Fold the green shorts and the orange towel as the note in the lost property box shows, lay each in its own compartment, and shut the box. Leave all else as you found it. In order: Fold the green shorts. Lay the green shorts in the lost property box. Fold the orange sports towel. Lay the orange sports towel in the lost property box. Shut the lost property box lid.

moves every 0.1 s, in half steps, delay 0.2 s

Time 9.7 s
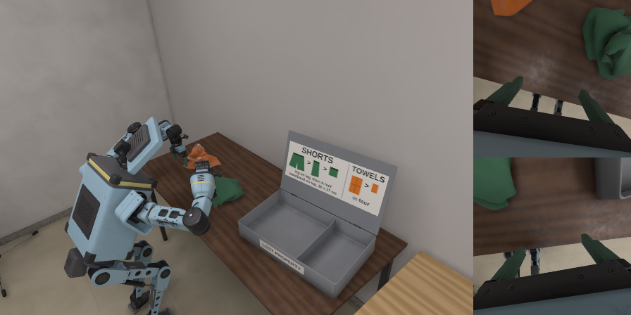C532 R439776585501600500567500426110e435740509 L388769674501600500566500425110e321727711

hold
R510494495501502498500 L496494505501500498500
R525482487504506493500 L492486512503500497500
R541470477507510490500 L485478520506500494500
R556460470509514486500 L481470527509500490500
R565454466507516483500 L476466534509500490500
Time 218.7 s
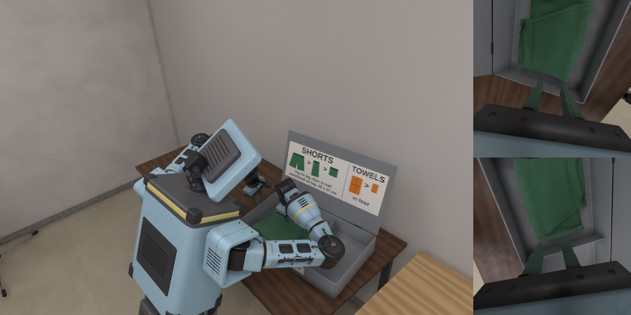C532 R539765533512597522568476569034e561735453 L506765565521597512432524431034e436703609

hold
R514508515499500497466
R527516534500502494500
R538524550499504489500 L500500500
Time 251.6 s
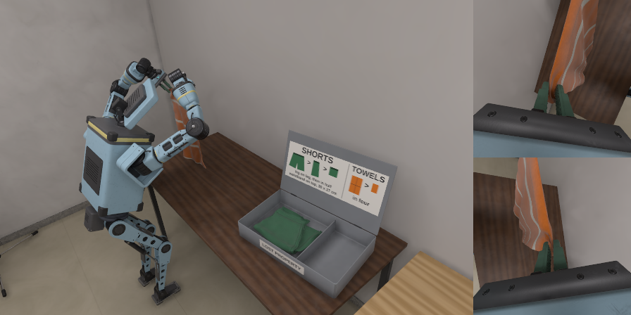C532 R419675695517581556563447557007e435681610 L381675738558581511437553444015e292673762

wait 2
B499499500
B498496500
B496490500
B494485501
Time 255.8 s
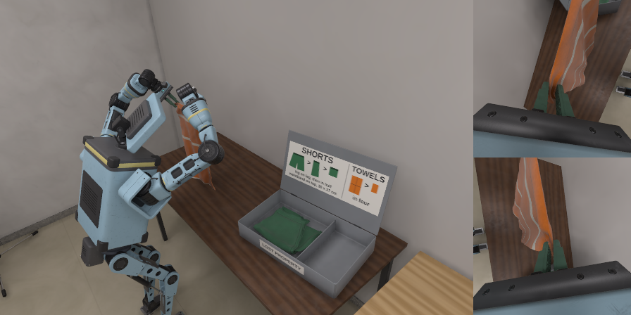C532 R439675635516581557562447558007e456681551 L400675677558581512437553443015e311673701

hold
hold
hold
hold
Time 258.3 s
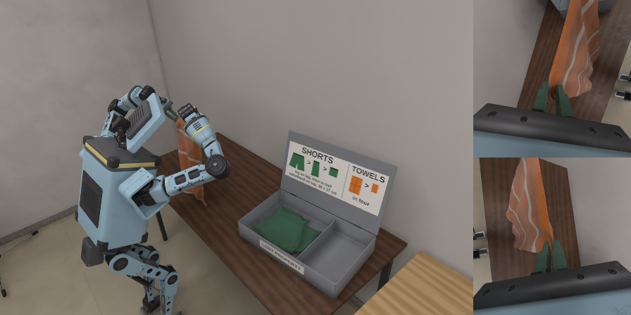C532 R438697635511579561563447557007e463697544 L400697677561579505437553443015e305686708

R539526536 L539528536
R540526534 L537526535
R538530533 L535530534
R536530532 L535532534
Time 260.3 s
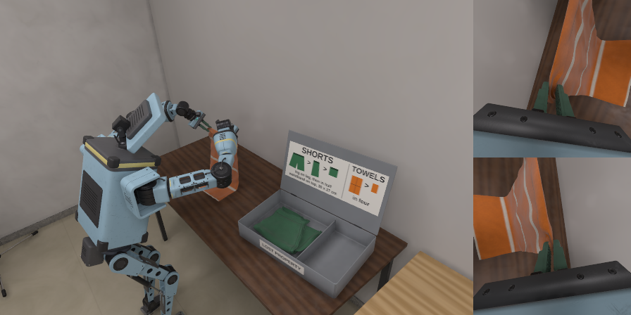C532 R476736669515575564560441555007e463718560 L438735711565575509440559446015e327707709

R530544524506502496500 L527544526504500495500
R528542524506502496500 L526542525504500495500
R522536517504500495500 L521536519504498495500
R515524513504500495500 L514526515
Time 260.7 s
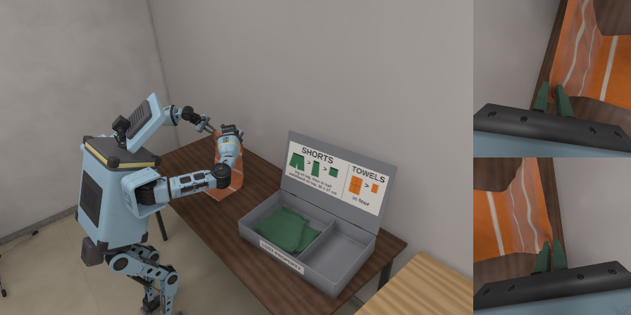C532 R483745675517573566559438553007e461723564 L445745717568573511442562448015e331713707

R508512507 L506512508503500499500
hold
hold
hold
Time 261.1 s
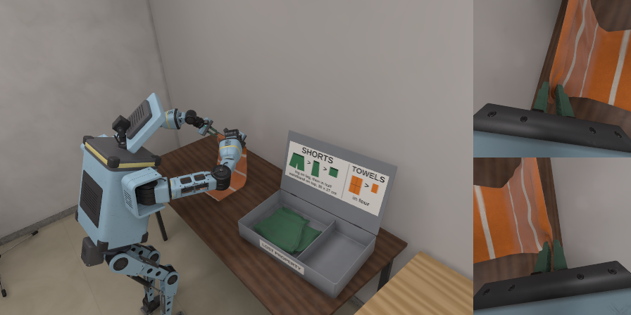C532 R485750677519571568557436552007e461725565 L447750719569571512443564449015e332716707

hold
hold
hold
hold
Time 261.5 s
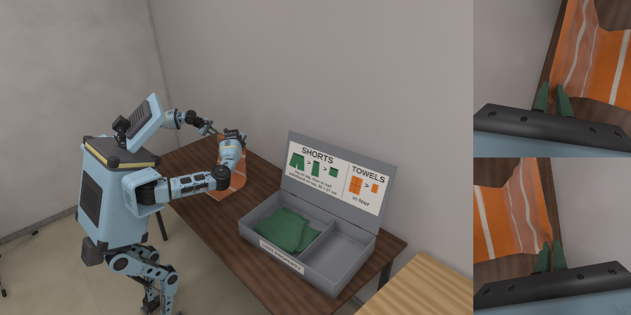C532 R485750677519571568557436551007e461725565 L447750719569571512443564449015e332715707

hold
hold
hold
hold
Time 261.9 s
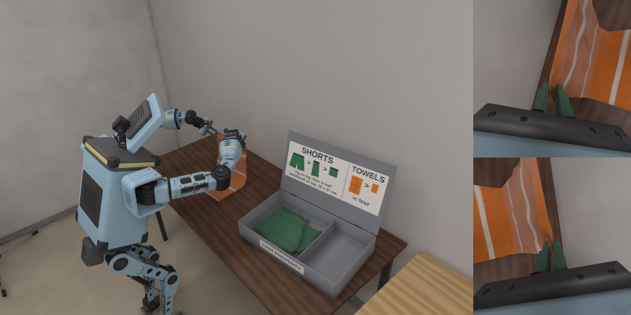C532 R485750677519571568557436551007e461725565 L447749719569571512443564449015e332715707

hold
hold
hold
hold
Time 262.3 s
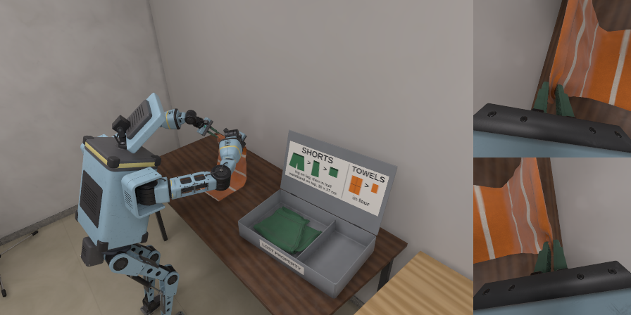C532 R485750677519571568557436551007e461725565 L447749719569571512443564449015e332715707

hold
hold
hold
hold
hold
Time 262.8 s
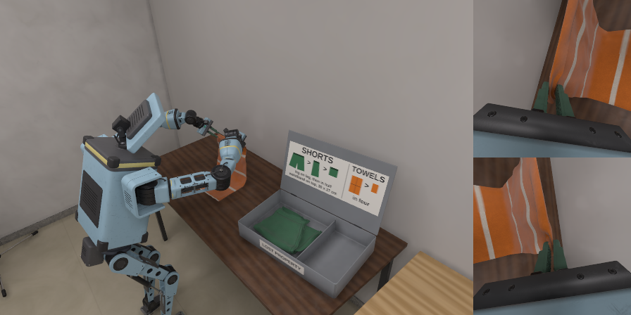C532 R485750677519571568557436551007e461725565 L447749719569571512443564449015e332715707

hold
R497512495 L494514498502498501500
R492528491499504497500 L491528495
R488542486497506497500 L486542491503496503500
R483548482495506496500 L481548488505496504500e486506506
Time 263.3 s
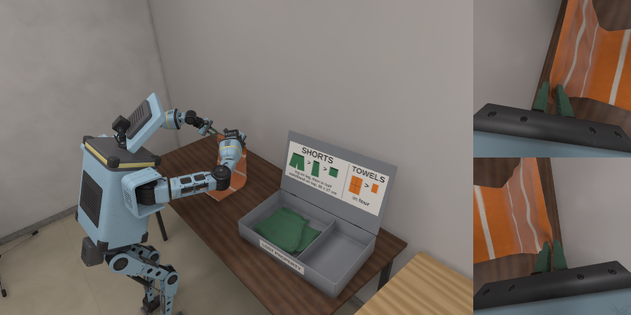C532 R485752677519571568557436551007e461727563 L447752719569571513443564449015e332717707

R480550479495504496500 L476550482505496504500
R476546477497504497500 L473544481
R473542474e504514474 L469542478501498503500
R469540471 L469540473
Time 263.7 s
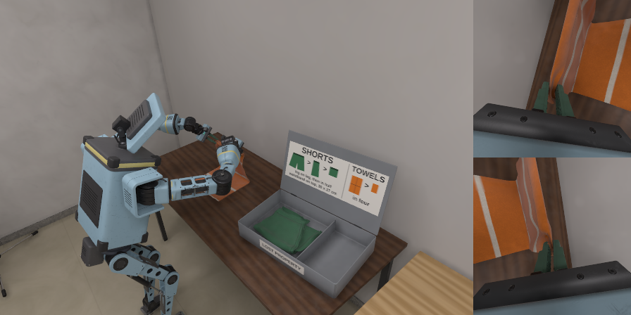C532 R481762673524572565557436551007e461731559 L443762715567572517443565449015e328719709

R466536468 L466538470
R464540468 L464540469
R466536468 L463536471
R466536470 L464538469
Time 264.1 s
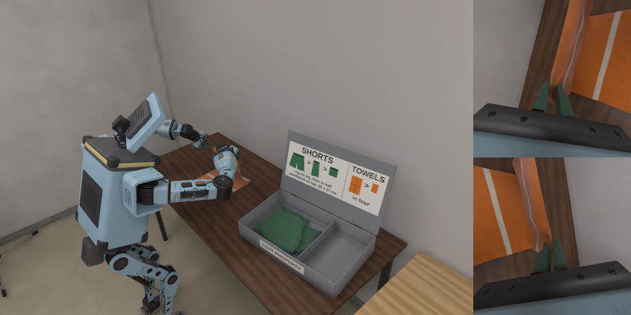C532 R474770667525573564557436551007e462735552 L435770709566573518443565449015e322723710

R467540471 L467538473501500498500
R469542471501500498500 L469540473
R471542474 L471540474503500499500
R471542474501500498500 L471542474503500499500
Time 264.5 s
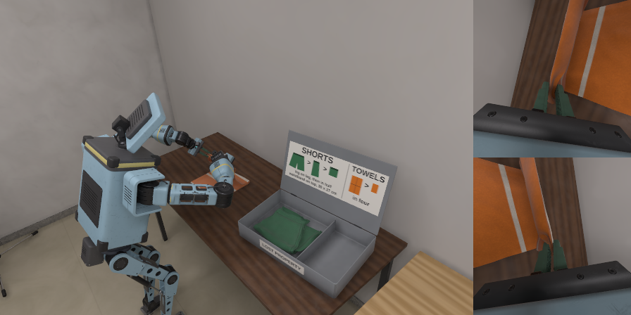C532 R466779660525572564557435551007e462740546 L428779703567572518443565449015e316728711

R471542474503500497500 L470544476501500498500
R472542476 L470544476501500496500
R474544477503500499500 L472544476503500497500
R476546477503500497500e493522481 L474546477e486526498
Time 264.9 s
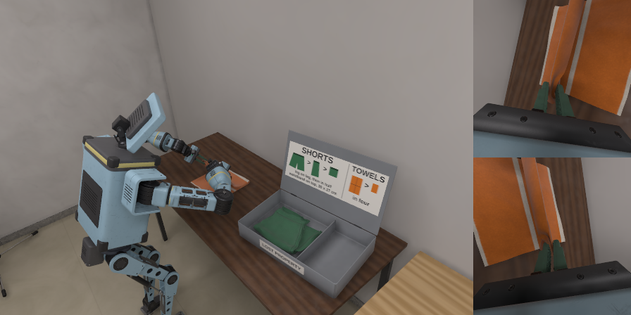C532 R460788655527571565556433550007e460746541 L421788698568571519444566450015e312735711

R476548477 L475548479503500499500e487526496
R477546480501500496500 L476546482503500497500e485530493
R480538483 L482538486
R487528489503500499500 L487528489501500498500
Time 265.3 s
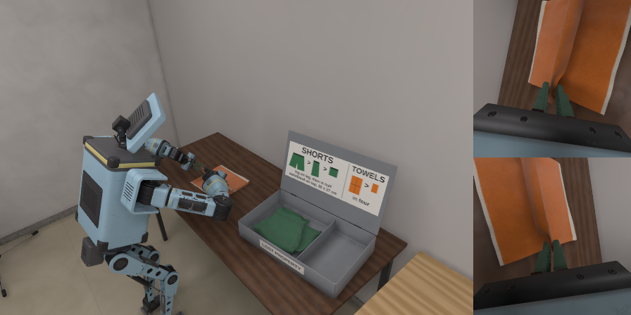C532 R454798650528569566554432549007e458752538 L416798693569570520445568452015e308741710

R496514494 L494514494
hold
hold
hold
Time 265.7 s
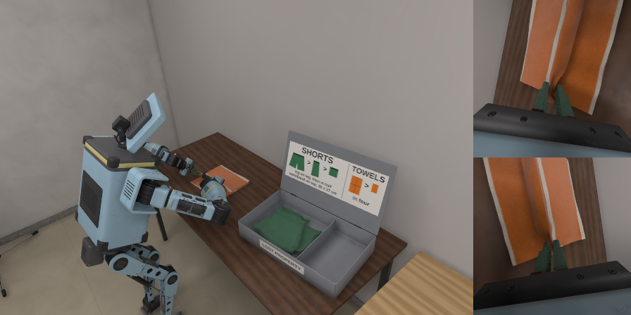C532 R452803648529568567554430548007e457754536 L413803691570568521446569452015e307744709

hold
R494508494501504496500 L494508498505500497500
R488516486502508492500 L492518493508502496500
R485520482503508490500 L488522492508502494500
R486518485503506490500 L490518493508500494500
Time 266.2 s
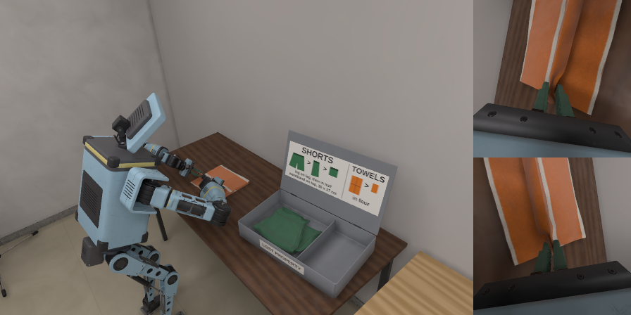C532 R450805646532567567553429546007e456757536 L413805690571567522447571454015e306746709

R492512491502504494500 L495510496505500497500
hold
L499500502
hold
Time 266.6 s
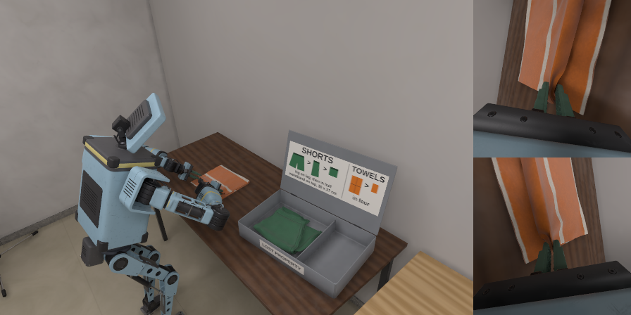C532 R449808644537564567551426543007e454760535 L411808689573564524449574457015e305749708

hold
hold
R501500498500500500517 L500500500500500500513
hold
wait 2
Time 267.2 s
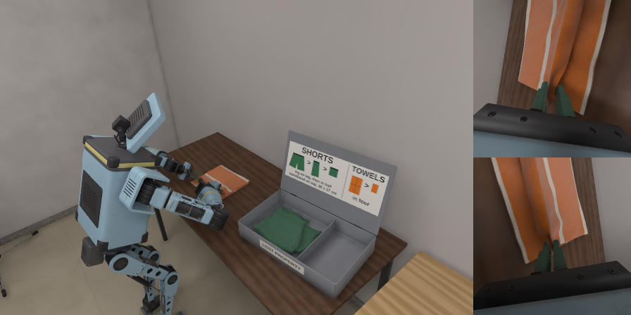C532 R449808644537564567551426543007e454760534 L411808689573564524449574457028e305749708

hold
hold
hold
hold
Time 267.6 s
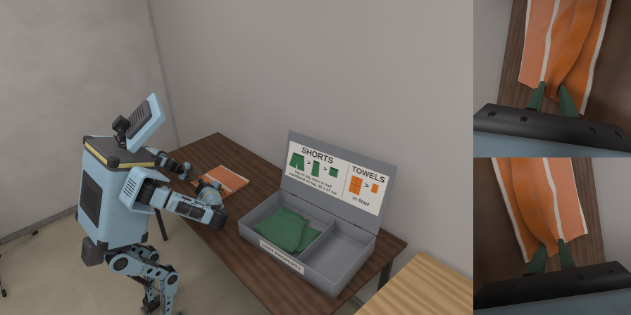C532 R449808644537564567551426543024e454760534 L411808689573564524449574457028e305749708

R492500493 L492500493
R482500484 L482498484
R473496474 L473496474
R466494470 L466494468
R464492468 L464490468
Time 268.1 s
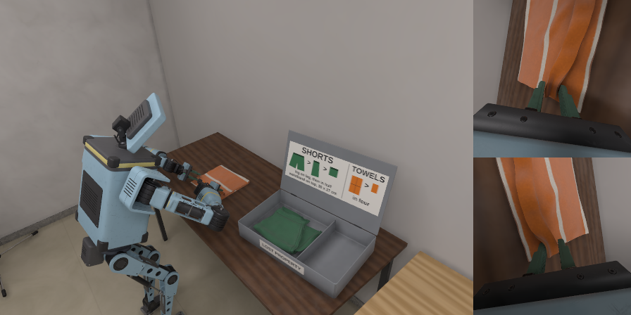C532 R446808642537564567551426543024e453761532 L409807687573564524449574457028e303749707

R466486468 L464486468e482496503
R469480471497500503500 L469480473497500503500
R477474474494500506500 L473474481494498506500
R487466475493500508500 L475468488493500508500
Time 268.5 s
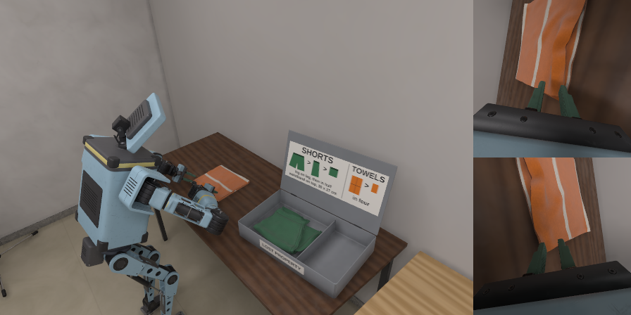C532 R438805635537565567552426543024e452761528 L401805680573564524448574457028e299749708

R491462474493500508500 L475462494493500508500
R496464480494500506500 L479464500496500507500
R500472487496500505500e514474496 L487470502496500505500
R502486494497500503500e509482499 L495484503497500503500
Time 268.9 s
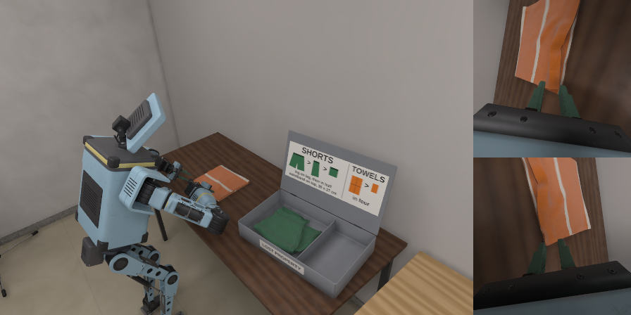C532 R435797629533570564556431547024e455757526 L395797677569570521445569453028e295743710

R501494498
hold
hold
B500501500
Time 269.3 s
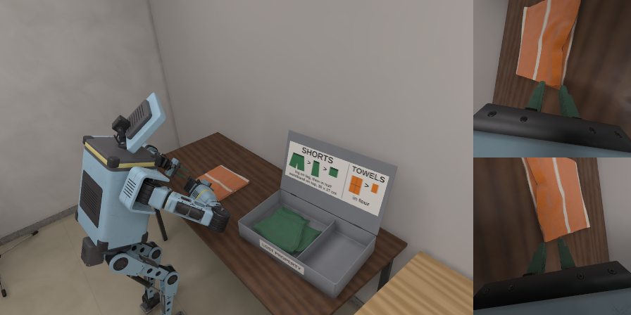C532 R435795628531572562557433548024e456754525 L394795678567571520443567452028e295741710

B503504500
B508510500
B513518500
B518525501
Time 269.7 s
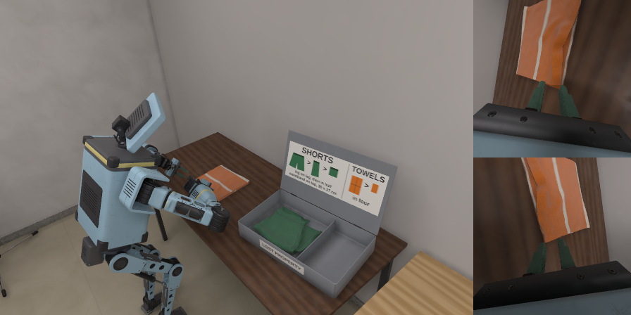C532 R435794630531571563557433548024e456754528 L393794680567571520443567453028e295741713

B522529501
B524532500
B524532500
B523531501
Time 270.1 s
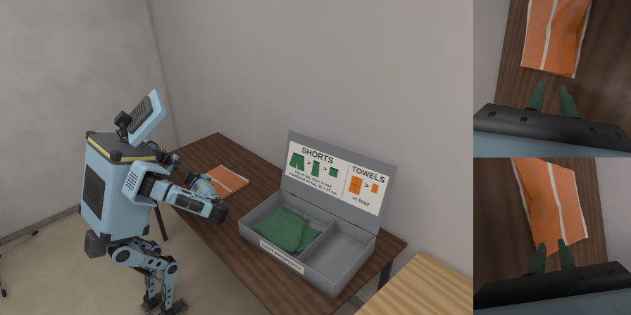C532 R434795646531572562557433548024e454754543 L392795695567571520443567452028e293741728

R500500500 B522529501
B519525500
B514519500
B508512500
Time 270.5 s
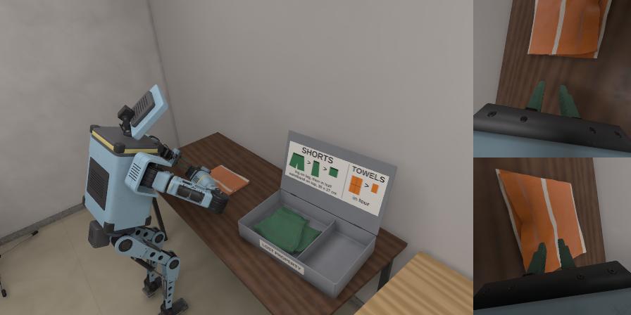C532 R432795662531572562557433548024e453754559 L390795712567571520443567452028e291741744

hold
hold
hold
hold
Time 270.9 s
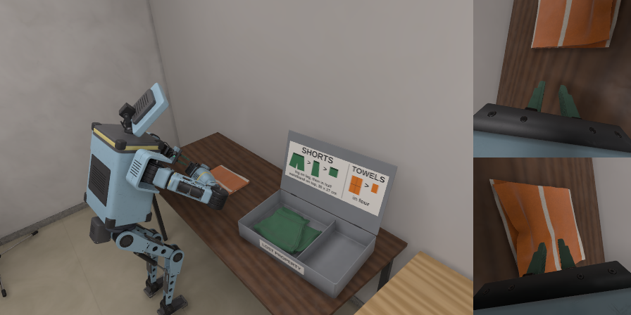C532 R432795666531572562557433548024e453754563 L390795715567571520443567452028e291741747

hold
hold
hold
hold
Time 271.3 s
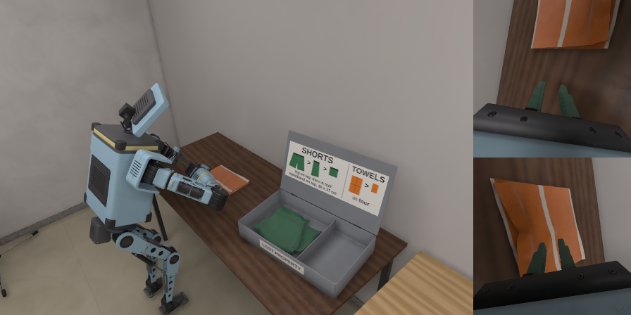C532 R432795665531572562557433548024e453754563 L390795715567571520443567452028e291741747

R501502509496494499540 L503502497496494501540
R503502518493488496540 L504502493492488499540
R504504527488484492539 L506504489490480499534
R505506531486480491500 L509504486485476500500
R506506533484478491500 L509504484484474499500
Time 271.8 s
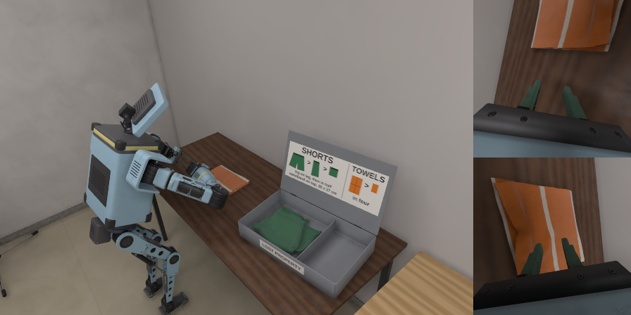C532 R432795668529573562552434554052e454753567 L391795714566572522447565446058e293743747

R506506533484478491500 L509504484485474500500
R505504535484478491500 L509504484485474500500
R505504535484478491500 L509506486485474501500
R506506533484478491500 L509506486485474501500
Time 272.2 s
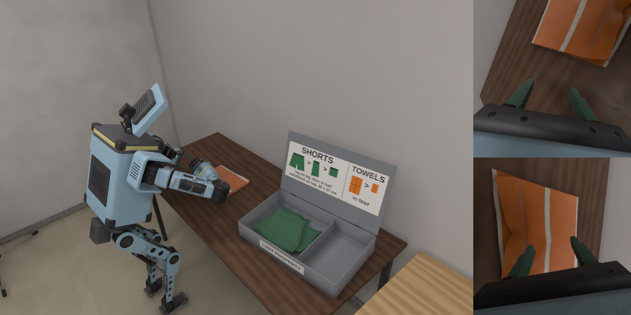C532 R433796676525578557537438569070e455750576 L393796711562575526459558430070e300748745

R506506533486478491500 L509504484484474499500
R506504533486478491500 L507504483484476499500e526514490
R506504533484478491500 L509504484485476500500e528514490
R506504533484478491500 L509504484485474500500e528518486
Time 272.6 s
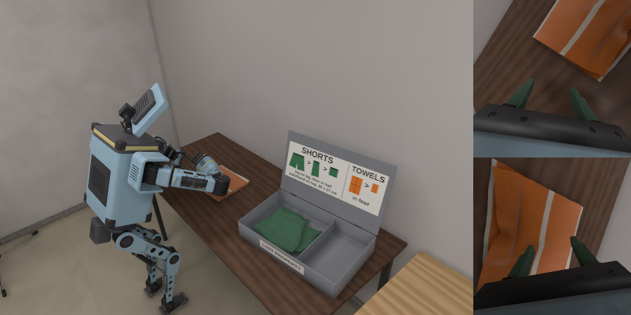C532 R435797683521583551520445581070e456747585 L394797707556578527474548416070e306753742

R506506533484478491500 L507506483484474499500e524520485
R506504533484478491500 L509504484485474500500
R506506533484478491500 L509506484485474500500
R508504534486478491500 L509504484484476499500
